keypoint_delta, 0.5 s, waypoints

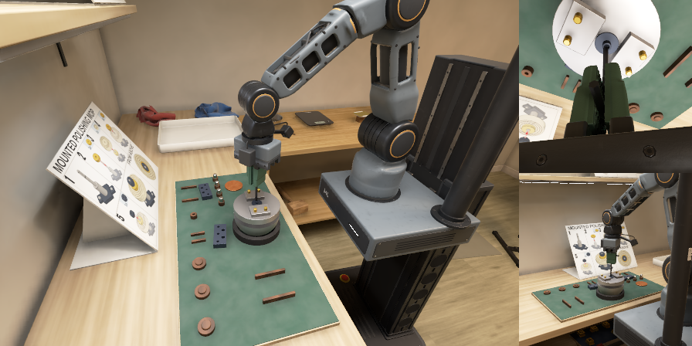R 1 353 550, 0 100 0, 81 0 -58, 5. Base. Camera 526, 1 52 85, 100 -2 0

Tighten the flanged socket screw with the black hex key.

R500498499500500486500500518 B500500500
